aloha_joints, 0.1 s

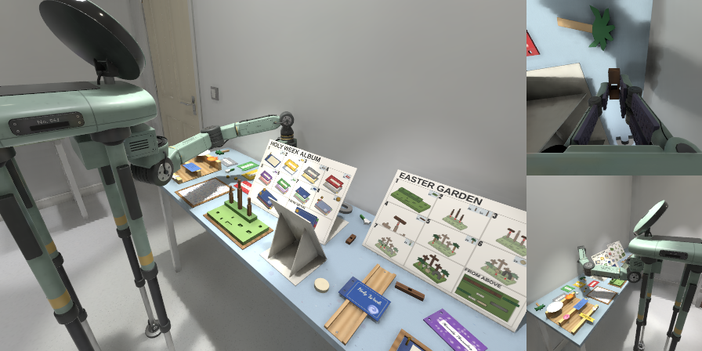R joints -26 92 76 69 -92 -98 52, 844 -121 892, 1 -13 -99, 99 -10 2, 16. Torso joints 614. Base. Camera -42 -863 1439, 61 64 -46, 73 -68 2
[-0.452, 1.602, 1.328, 1.213, -1.606, -1.715, 0.900, 0.14, 0.614, 0.000, 0.000, 0.000]

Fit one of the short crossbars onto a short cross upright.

[-0.547, 1.607, 1.325, 1.365, -1.579, -1.698, 0.848, 0.00, 0.622, 0.000, 0.000, 0.000]
